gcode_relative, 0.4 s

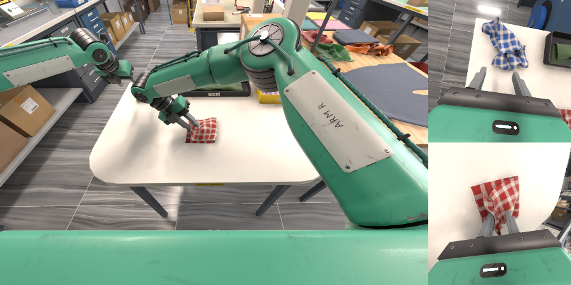R 561 87 40, -1 -60 -80, 1 -80 60, 28. L 730 359 120, 50 1 -86, 0 -100 -1, 60. Base. Head 0 52. Camera 131 3 489, 61 0 -79, 0 -100 0

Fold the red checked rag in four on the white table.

T1 G91 G1 X-0.1 Y20.9 Z12.4
